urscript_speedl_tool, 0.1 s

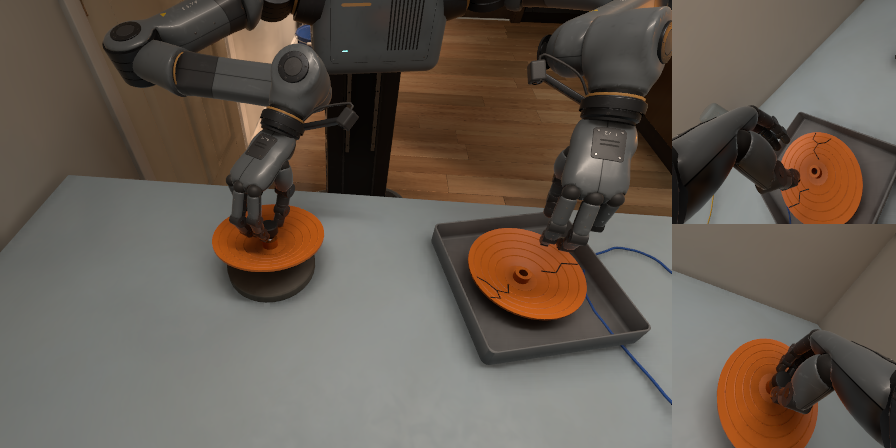R -100 436 408, 0 98 -21, -62 -17 -77, 21, tips 17 27 123, 25 65 125, 6 66 124, -13 42 57. L 291 380 361, 0 100 -1, 29 1 96, 40, tips 17 -18 124, 26 -75 124, 6 -75 124, -13 -41 67. Base. Camera 517, 0 73 69, 100 0 0

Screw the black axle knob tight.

speedl(in_tool([-0.004, 0.004, -0.007, 0.00, -0.01, -0.05]), a=5) # right
rq_move(238) # right
set_thumb([-0.004, -0.051, 0.018]) # right
set_index([0.005, 0.028, 0.010]) # right
set_middle([0.000, 0.022, 0.009]) # right
set_ring([0.000, 0.000, 0.000]) # right
speedl(in_tool([0.000, 0.000, 0.000, 0.00, 0.00, 0.00]), a=5) # left
rq_move(148) # left
set_thumb([0.000, 0.000, 0.000]) # left
set_index([0.000, 0.000, 0.000]) # left
set_middle([0.000, 0.000, 0.000]) # left
set_ring([0.000, 0.000, 0.000]) # left
set_base([0.000, 0.000, 0.00])
